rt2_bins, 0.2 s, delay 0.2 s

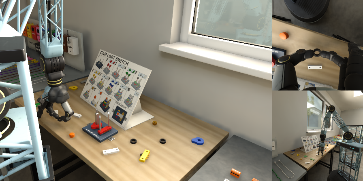R 390 -225 31, 0 0 -100, 79 62 0, 18, tips 0 -23 158, 30 104 173, 0 18 160, -30 104 172. Camera -610 -166 636, 83 -37 -43, -39 -92 3

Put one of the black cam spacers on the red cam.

0 115 109 159 128 130 120 249 128 128 128 128 128 128 128 128 128 128 128 128
